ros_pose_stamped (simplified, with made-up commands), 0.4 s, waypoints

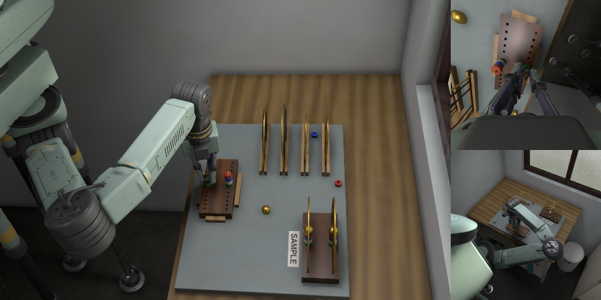R 528 153 86, 0 0 -100, -82 -57 0, 14. Base. Camera 1046 -574 1126, -36 57 -74, 90 43 -10
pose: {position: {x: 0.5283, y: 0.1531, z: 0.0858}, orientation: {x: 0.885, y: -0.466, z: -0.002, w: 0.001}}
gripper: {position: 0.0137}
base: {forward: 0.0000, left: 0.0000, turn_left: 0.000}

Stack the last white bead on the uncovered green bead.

pose: {position: {x: 0.5279, y: 0.1526, z: 0.0716}, orientation: {x: 0.884, y: -0.467, z: -0.001, w: 0.001}}
gripper: {position: 0.0279}
base: {forward: 0.0000, left: -0.0003, turn_left: 0.000}
